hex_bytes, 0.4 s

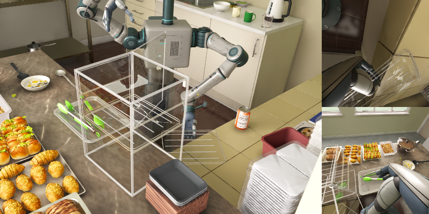R -161 398 1287, 39 82 -42, -92 36 -14, 93, tips 15 -10 122, 21 103 119, 4 105 123, -13 105 119, -28 101 98. L 207 946 1241, 5 0 -100, 1 -100 0, 0, tips 18 -44 120, 21 -56 121, 6 -57 123, -12 -58 120, -28 -69 108. Camera 950, 2 53 85, 100 -4 0

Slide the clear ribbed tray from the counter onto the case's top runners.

8008008008008008000008008008008008008008008008008008008008008008007FD87A80077A7FA802FFF7DF88485D8008008007FC7C581B800800800800800800
